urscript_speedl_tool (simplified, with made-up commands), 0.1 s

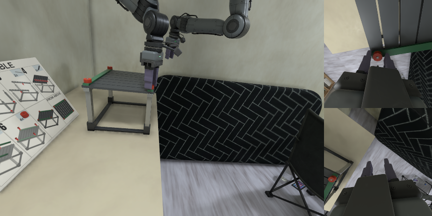R 60 78 1065, -8 98 20, 67 -10 74, 36. L -27 152 562, 0 100 0, 33 0 94, 39. Base. Camera 381, 5 40 91, 99 -12 0

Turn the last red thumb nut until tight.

right: speedl(in_tool([0.000, 0.000, 0.000, 0.00, 0.00, 0.00]), a=5)
right: rq_move(157)
left: speedl(in_tool([-0.003, 0.000, -0.080, 0.00, 0.00, 0.00]), a=5)
left: rq_move(41)
set_base([0.000, 0.000, 0.00])
